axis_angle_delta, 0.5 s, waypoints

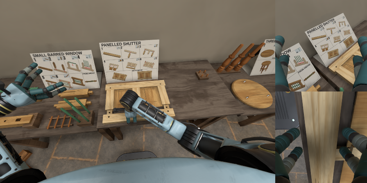R 373 8 44, 5 0 -100, 100 0 5, 65, tips 19 -41 131, 19 41 131, -19 41 131, -19 -41 131. L 436 317 361, 80 -60 -7, -60 -76 -25, 112, tips 19 66 131, 19 -66 131, -19 -66 131, -19 66 131. Base. Camera 123 -5 676, 56 -6 -83, -10 -100 0

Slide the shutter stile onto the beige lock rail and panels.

right position: 0.2 0.2 -1.5; rotation: 0.07 1.00 0.00 2.6; gripper: 6.6; thumb: 0.0 0.0 0.0; index: 0.0 0.0 0.0; middle: 0.0 0.0 0.0; ring: 0.0 0.0 0.0
left position: 0.0 0.0 0.0; rotation: 0.44 -0.77 -0.46 0.1
base: 0.0 0.0 0.0
